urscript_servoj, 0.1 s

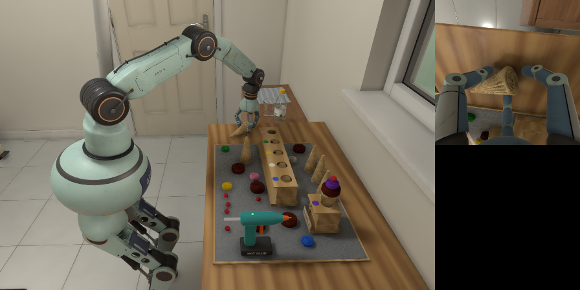R joints -36 59 64 -6 56 67, 469 367 775, -9 -6 -99, 89 -46 -5, 58, tips 0 -37 146, 32 18 146, -32 19 146. Torso joints 259. Base. Camera 305 -843 1487, 1 83 -56, 100 -3 -3
servoj([-0.6267, 1.0307, 1.1215, -0.1030, 0.9734, 1.1623])
rq_move(152)
set_thumb([0.000, -0.037, 0.146])
set_index([0.032, 0.018, 0.146])
set_middle([-0.032, 0.019, 0.146])
set_torso([0.259])
set_base([0.000, 0.000, 0.0000])

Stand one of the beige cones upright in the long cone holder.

servoj([-0.6274, 1.0324, 1.1193, -0.1032, 0.9740, 1.1628])
rq_move(167)
set_thumb([0.000, -0.032, 0.146])
set_index([0.028, 0.016, 0.147])
set_middle([-0.028, 0.016, 0.147])
set_base([0.000, 0.000, -0.0001])
